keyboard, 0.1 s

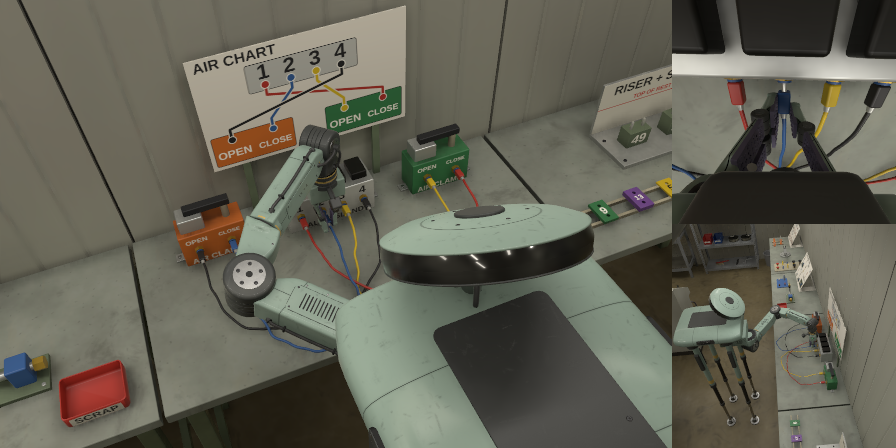R -100 1095 1031, -1 100 2, 93 0 36, 14. Base. Camera 1996, -5 73 68, 100 7 0

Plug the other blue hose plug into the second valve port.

> a1 w2 x14
